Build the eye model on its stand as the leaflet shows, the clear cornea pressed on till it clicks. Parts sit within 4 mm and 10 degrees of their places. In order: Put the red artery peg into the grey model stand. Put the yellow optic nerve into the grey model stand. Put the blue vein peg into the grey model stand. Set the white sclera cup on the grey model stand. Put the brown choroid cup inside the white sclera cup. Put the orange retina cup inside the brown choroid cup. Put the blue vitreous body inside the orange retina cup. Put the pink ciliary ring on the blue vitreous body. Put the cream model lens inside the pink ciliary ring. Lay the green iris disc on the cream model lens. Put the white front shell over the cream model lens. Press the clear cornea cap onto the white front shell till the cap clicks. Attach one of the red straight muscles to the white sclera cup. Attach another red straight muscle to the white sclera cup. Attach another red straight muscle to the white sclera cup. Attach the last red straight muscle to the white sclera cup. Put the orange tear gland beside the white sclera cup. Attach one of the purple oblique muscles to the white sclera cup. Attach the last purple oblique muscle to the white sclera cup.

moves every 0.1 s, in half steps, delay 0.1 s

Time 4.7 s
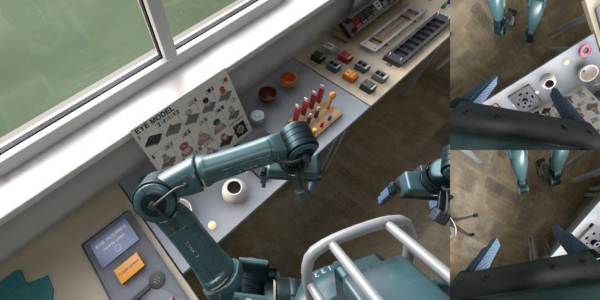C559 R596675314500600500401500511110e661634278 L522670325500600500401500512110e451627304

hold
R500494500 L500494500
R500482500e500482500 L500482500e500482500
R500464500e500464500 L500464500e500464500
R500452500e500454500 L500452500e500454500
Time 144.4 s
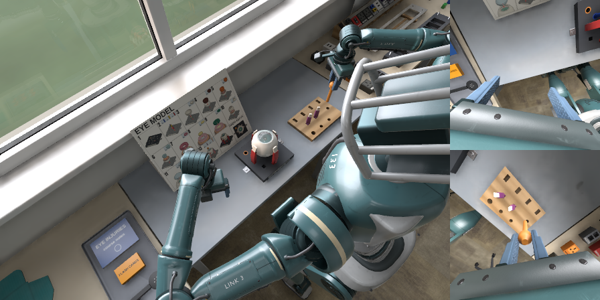C559 R581701444500600501483499599026e657651427 L467694327500600500598500519100e458652254

R401438450500506500500
R392452446500508500500
R388464445500508500500e390448521
R386472445498508502500
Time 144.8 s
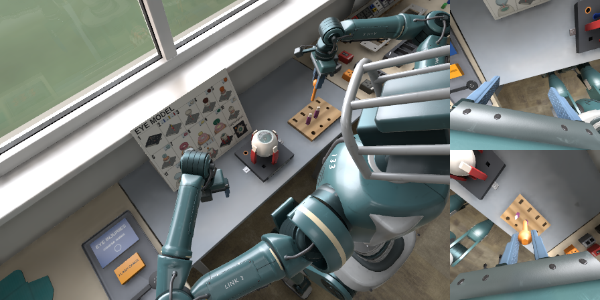C559 R560689433501600500488500599026e638641434 L467694327500600500598500519100e458652254

R388474445500508502500
R386476443500508502500
R386478443500508500500
R386480443498508500500e381472474
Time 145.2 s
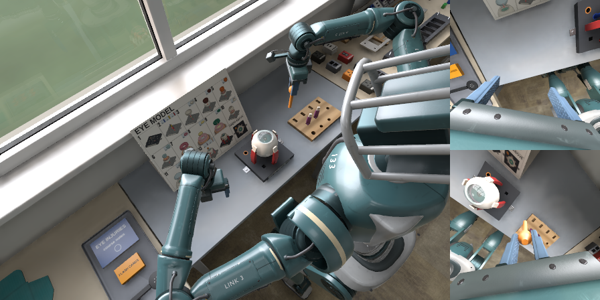C559 R536683421501600500494500600026e613632436 L467694327500600500598500519100e458652254

R386486441498508502500
R386494441500508502500
R389508439500508500500
R393524438500506500500
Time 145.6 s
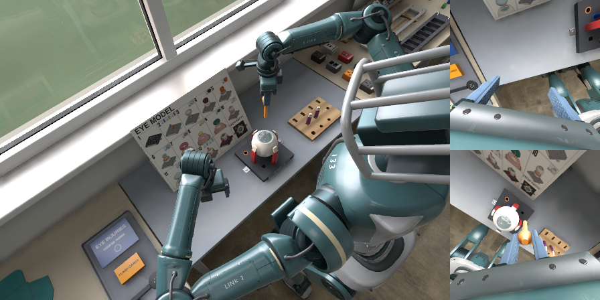C559 R512681409501600499500501600026e588628429 L467694327500600500598500519100e458652254

R408550441500506502500
R424576447500506502500
R456596460500506502500
R481604472500504502500
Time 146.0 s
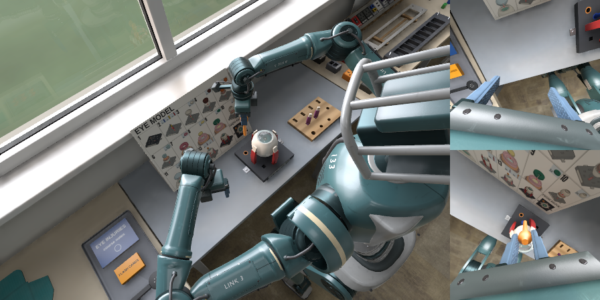C559 R494693396501600499505501600026e567633419 L467694327500600500598500519100e458652254

R502596484500504502500
R513578493e499526508
R514554499500502500500
R512534499
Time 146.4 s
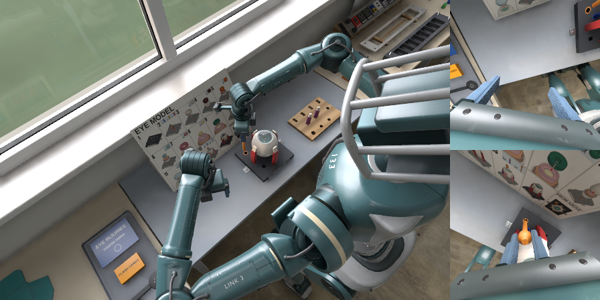C559 R494711393500600500507500600026e564642419 L467694327500600500598500519100e458652254

R506516499
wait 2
R500500500
hold
R500504500502500500500
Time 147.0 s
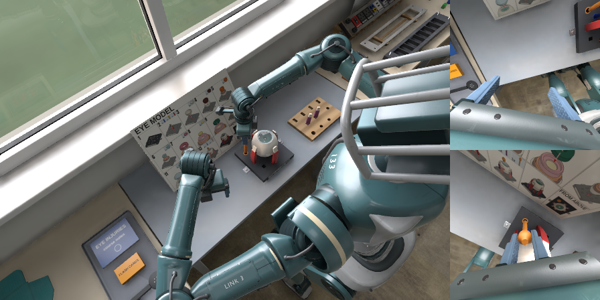C559 R495714393500600500507500600026e564643420 L467694327500600500598500519100e458652254

R500506500
R500508498
R500508500
R500510500
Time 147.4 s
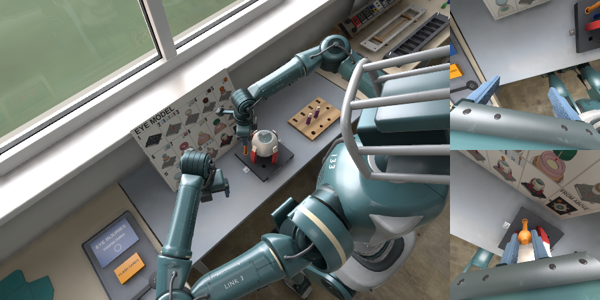C559 R495716393500600500507499600026e564643419 L467694327500600500598500519100e458652254

R500510500
R500508500
R500508500
R500510500
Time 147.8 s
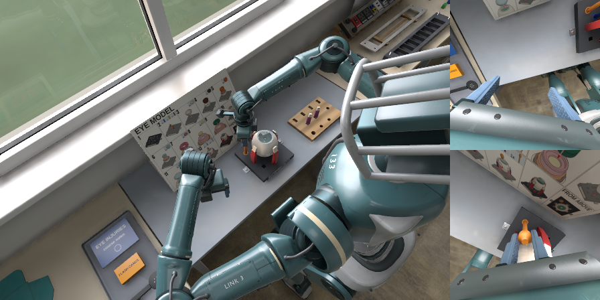C559 R495718393500600500507500600026e563645419 L467694327500600500598500519100e458652254

R500510500
R500508500
R500508500
hold
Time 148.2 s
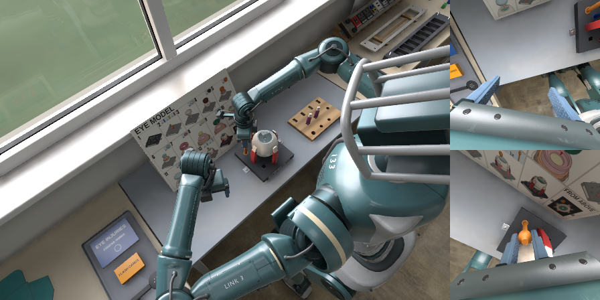C559 R495720393500600501507499600026e563645419 L467694327500600500598500519100e458652254

R500502500
hold
hold
R500502500500500500512
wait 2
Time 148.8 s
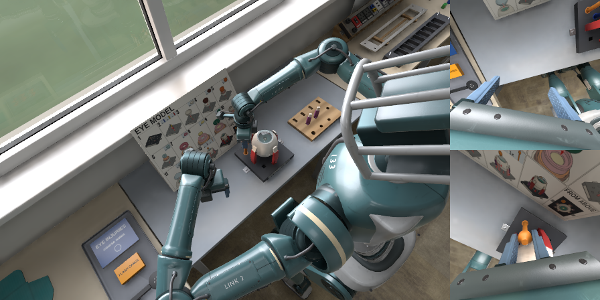C559 R495720393500600501507499600033e563646419 L467694327500600500598500519100e458652254

hold
R500490500
R500474500
R502448504500504500500
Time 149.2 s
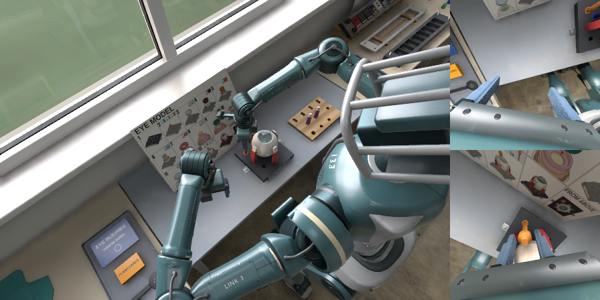C559 R495719393500600500507499600038e563646419 L467694327500600500598500519100e458652254

R511420509500512498500
R532410519500522496496
R562422534499536494500
R590444551497548492500
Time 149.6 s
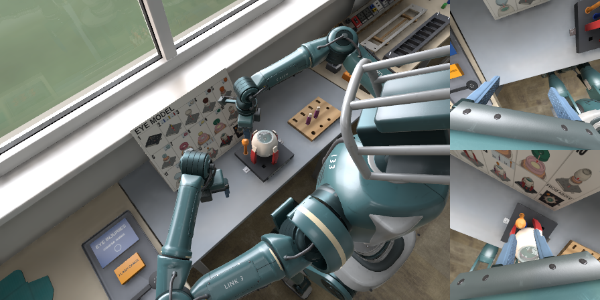C559 R500703396502600500519499598034e567638421 L467694327500600500598500519100e458652254

R611470561497558488500
R617496565495566488500e607482546
R621512566493572489500e617492543
R619520565491574489500
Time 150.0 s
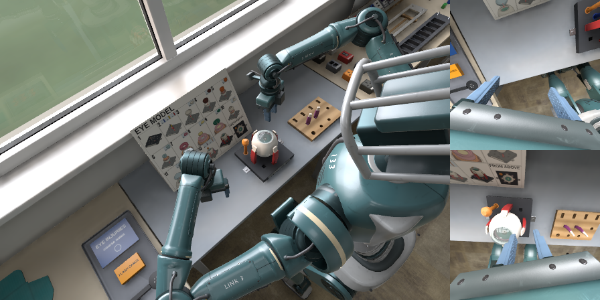C559 R522698408507600495559500581034e587631430 L467694327500600500598500519100e458652254

R619524563489576489500
R617524563489572491500
R617526563489570493500
R613528561489564495500
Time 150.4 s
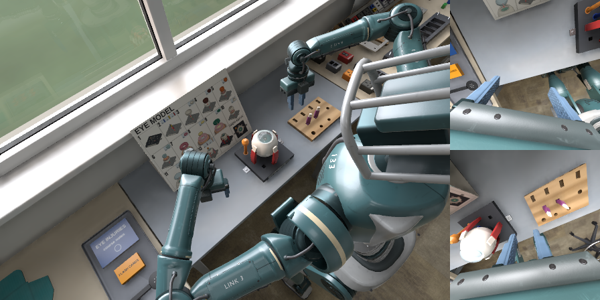C559 R547703422507598483592500539034e614634436 L467694327500600500598500519100e458652254

R606534560490558497500e619534486
R590542551492548497500
R566550538496536498500
R541550524498522498500
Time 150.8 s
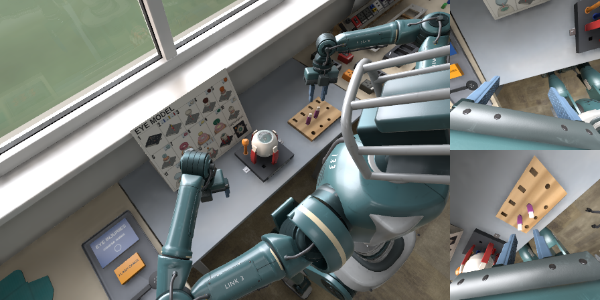C559 R568710433500597475600500500034e639642434 L467694327500600500598500519100e458652254

R521542512498510498500
R507526505
hold
R500502500502500500500
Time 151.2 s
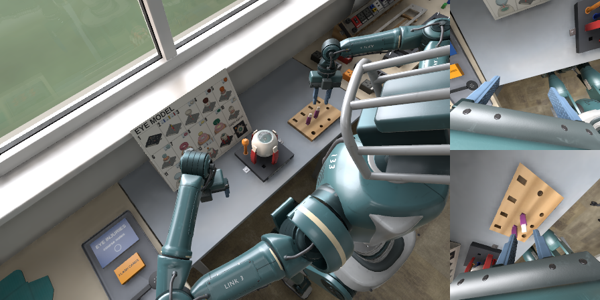C559 R572718436498596473600500493034e644646433 L467694327500600500598500519100e458652254

hold
hold
hold
hold
R498514500
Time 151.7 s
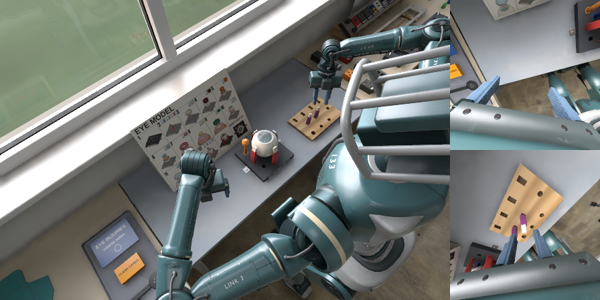C559 R572718436499597474600500493034e644646433 L467694327500600500598500519100e458652254

R498532502500502500500e498518504
R498548502e495526507
R500552502e491524507
R500544500e492514505
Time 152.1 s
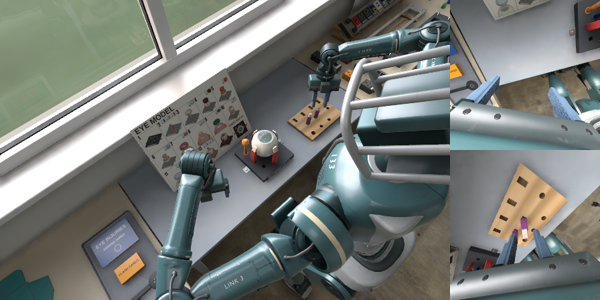C559 R572724436498597474600500492034e643649434 L467694327500600500598500519100e458652254

R500530498e496506502
R500514500
R500504500
hold
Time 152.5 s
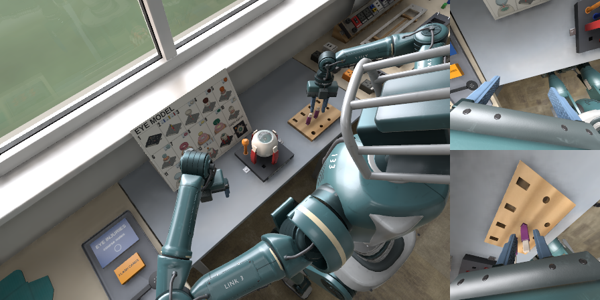C559 R572731436498597474600500492034e642651435 L467694327500600500598500519100e458652254

R500500500500500500473
hold
hold
hold
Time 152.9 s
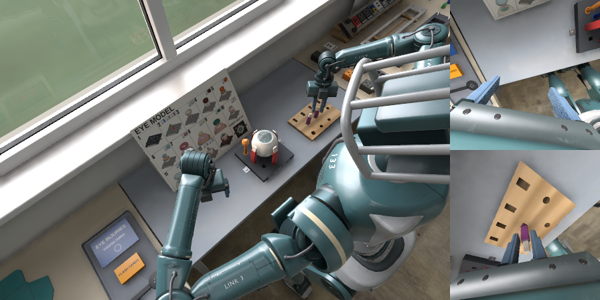C559 R572731436498597474600500492018e642651435 L467694327500600500598500519100e458652254

hold
hold
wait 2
R500488500
R498472500
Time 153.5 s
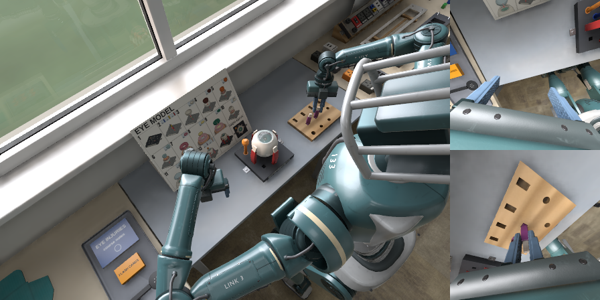C559 R572731436498597474600499492015e642651435 L467694327500600500598500519100e458652254

R494458501
R484452500
R451448497
R417448496
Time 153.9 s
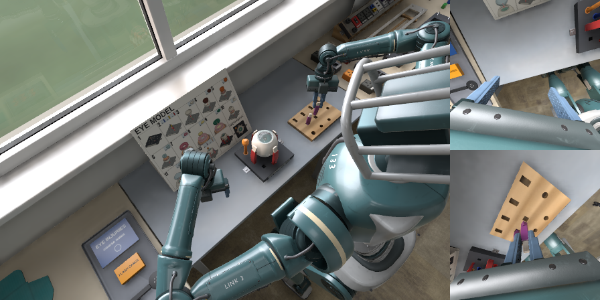C559 R569722436498597474600500492015e642649435 L467694327500600500598500519100e458652254

R391456495
R377464492e383472516
R374472486
R373478480
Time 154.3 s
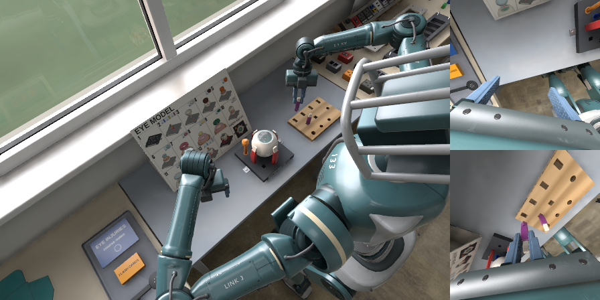C559 R546713434499597474600499492015e623644438 L467694327500600500598500519100e458652254

R380496462
R390514443
R416534424
R441546415
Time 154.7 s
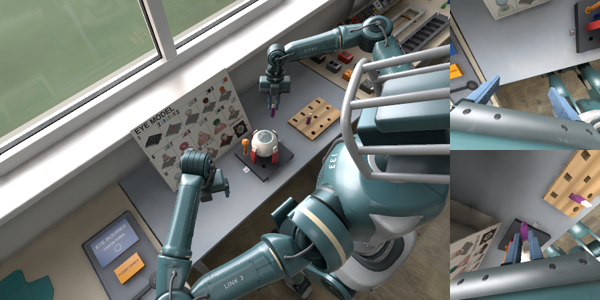C559 R522713425499597474600499492015e598643437 L467694327500600500598500519100e458652254

R466550423500498500500
R482546436e465512489
R491532455e479502492
R497520470e492504497
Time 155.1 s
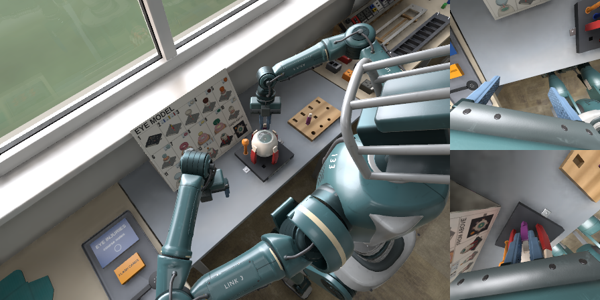C559 R515723410499597474600499493015e587646434 L467694327500600500598500519100e458652254

R499510486e500504500
Re500502500
R500500500
hold
hold
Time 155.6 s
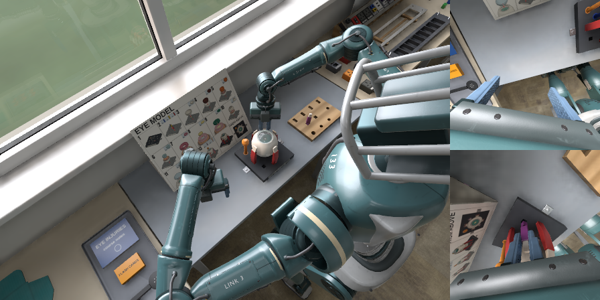C559 R514725407499597474600499493015e585647434 L467694327500600500598500519100e458652254

R502504500500500502500
R502508500
R502510500
R500510500
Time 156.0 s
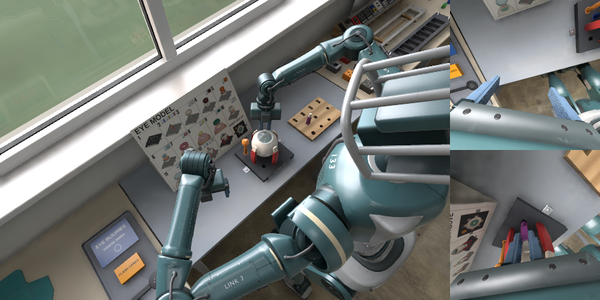C559 R515726407498597474600500493015e586647434 L467694327500600500598500519100e458652254

R500512500
R500512500
R500512500
R500512500
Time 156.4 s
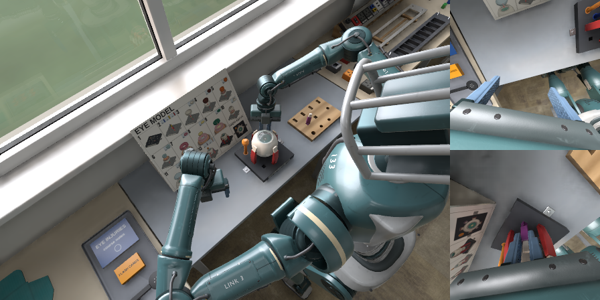C559 R515728407498597475600500493015e585649434 L467694327500600500598500519100e458652254

R500512500
R500510500
R500506500
hold
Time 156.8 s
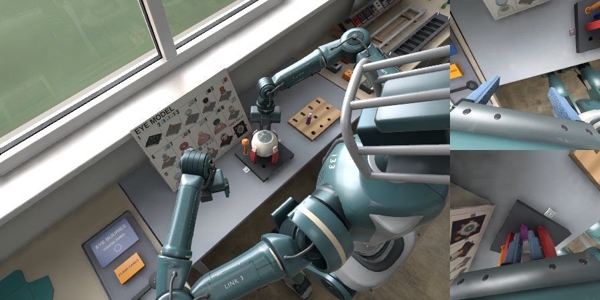C559 R515730407498597475600500493015e585650434 L467694327500600500598500519100e458652254

hold
R500502500500500500511
hold
hold
hold
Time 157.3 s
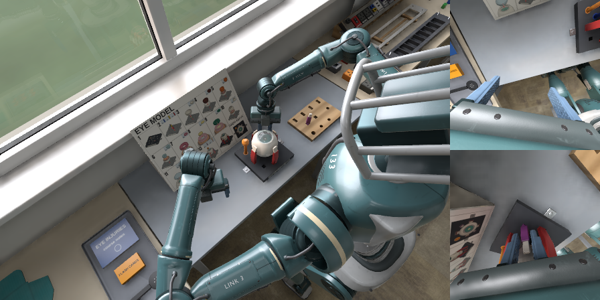C559 R515731407498597474600500493026e585650434 L467694327500600500598500519100e458652254

R500490500
R500476500
R500456502
R500440502
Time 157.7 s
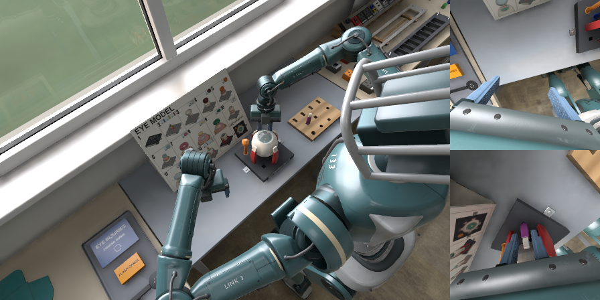C559 R515727407498597474600500493026e585649434 L467694327500600500598500519100e458652254

R513434507500500500508
R538442514
R567454529
R595468541
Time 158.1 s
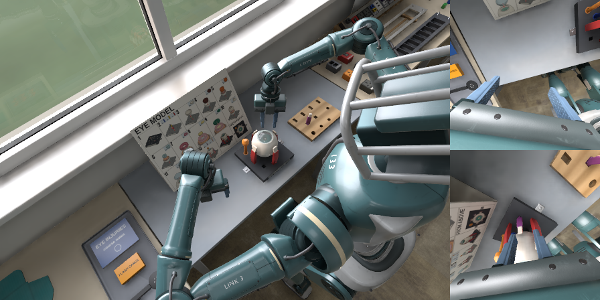C559 R520715409498597475600500493034e591642435 L467694327500600500598500519100e458652254

R611480549
R616486551e621494508
R613492549e614498499
R609500545
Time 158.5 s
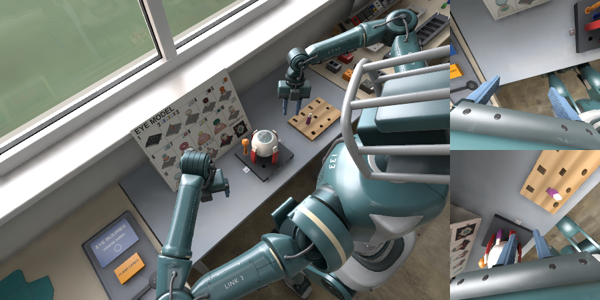C559 R543710419497597474600501493034e614640438 L467694327500600500598500519100e458652254

R595514541
R571528531
R546534520
R523534510
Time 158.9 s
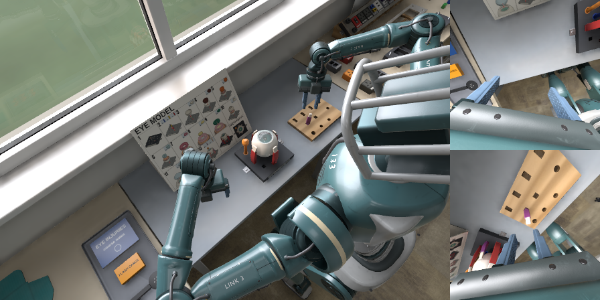C559 R561714427498597474600500493034e634643436 L467694327500600500598500519100e458652254

R508524503
R500512500
R500502500
R500500500
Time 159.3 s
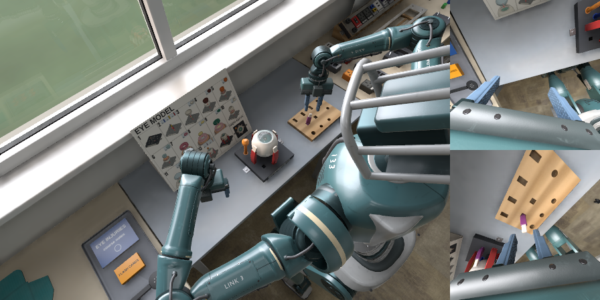C559 R563718428498597474600500493034e636646436 L467694327500600500598500519100e458652254

hold
R498508500
R498524500500502500500
R500540500
R500552500
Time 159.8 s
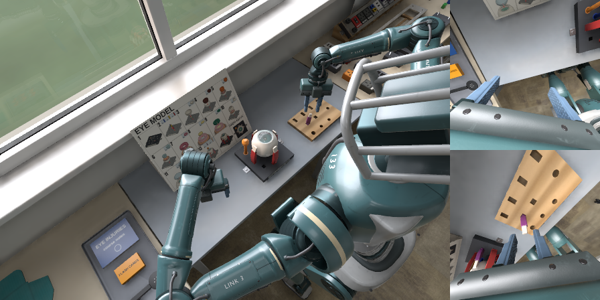C559 R562720428498597474600500492034e636646436 L467694327500600500598500519100e458652254

R500550500
R500538500
R500522500
hold
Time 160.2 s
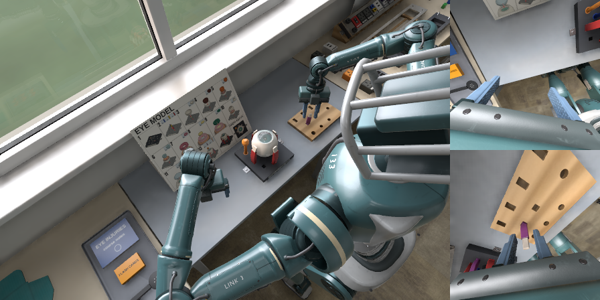C559 R562730428498597474600500492034e634650437 L467694327500600500598500519100e458652254

hold
hold
R500500500500500500473
hold
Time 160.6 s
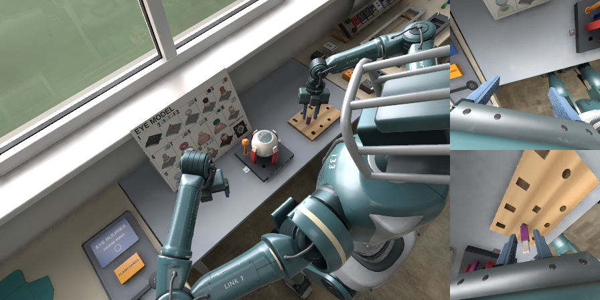C559 R563731428498597474600500492034e634650437 L467694327500600500598500519100e458652254

hold
hold
hold
hold
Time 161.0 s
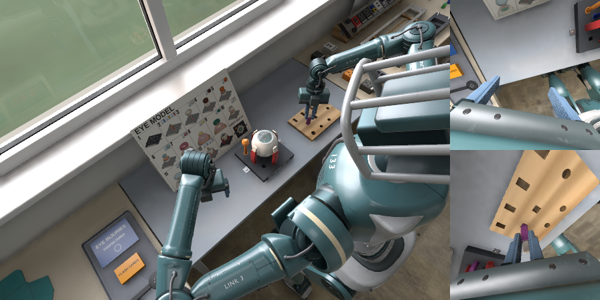C559 R563731428498597474600500492015e634651437 L467694327500600500598500519100e458652254

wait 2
R500486500
R500470500e504486498
R497458494500494500500e502476496
R492454483500486500500
R482460458500466500500
